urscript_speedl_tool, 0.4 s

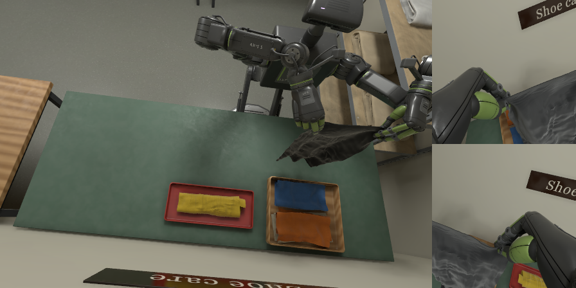R 350 548 256, 48 82 -31, -6 -32 -94, 0, tips 13 43 124, 24 48 125, 7 50 127, -10 43 56, -22 42 51. L 555 550 242, -38 88 -29, 9 35 93, 0, tips 14 -45 124, 24 -49 125, 6 -50 126, -10 -43 56, -22 -42 51. Base. Camera 1005, 8 94 33, 100 -8 0

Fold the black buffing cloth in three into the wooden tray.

speedl(in_tool([0.000, 0.001, 0.001, 0.00, 0.00, 0.00]), a=5) # right
rq_move(255) # right
set_thumb([0.000, 0.000, 0.000]) # right
set_index([0.000, 0.000, 0.000]) # right
set_middle([0.000, 0.000, 0.000]) # right
set_ring([0.000, 0.000, 0.000]) # right
set_little([0.000, 0.000, 0.000]) # right
speedl(in_tool([-0.001, -0.001, 0.000, 0.00, 0.00, 0.00]), a=5) # left
rq_move(255) # left
set_thumb([0.000, 0.000, 0.000]) # left
set_index([0.000, 0.000, 0.000]) # left
set_middle([0.000, 0.000, 0.000]) # left
set_ring([0.000, 0.000, 0.000]) # left
set_little([0.000, 0.000, 0.000]) # left
set_base([0.003, 0.094, 0.001])
